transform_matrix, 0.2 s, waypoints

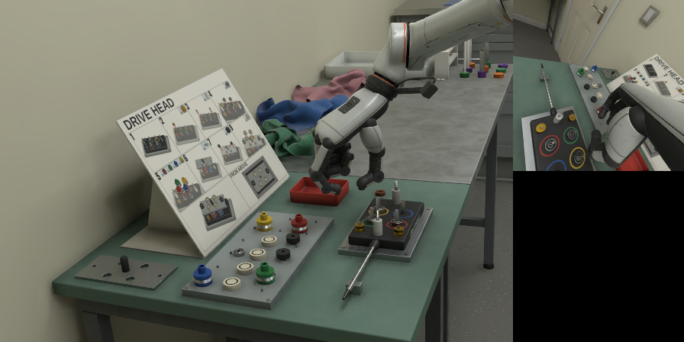R 465 -349 86, 1 -1 -100, 92 38 0, 16, tips 24 40 155, 25 93 157, 9 62 104, -14 57 90, -31 56 80. Base. Camera 444 875 599, 15 -93 -35, -99 -12 -9
matrix: -0.382 0.924 0.008 0.465 0.924 0.382 -0.006 -0.349 -0.008 0.005 -1.000 0.086; gripper: 0.016; thumb: 0.024 0.040 0.155; index: 0.025 0.093 0.157; middle: 0.009 0.062 0.104; ring: -0.014 0.057 0.090; little: -0.031 0.056 0.080
base: 0.000 0.000 0.000

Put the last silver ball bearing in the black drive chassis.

matrix: -0.522 0.853 0.008 0.512 0.853 0.522 -0.004 -0.325 -0.008 0.005 -1.000 0.080; middle: 0.009 0.062 0.105; ring: -0.014 0.056 0.093; little: -0.030 0.056 0.081
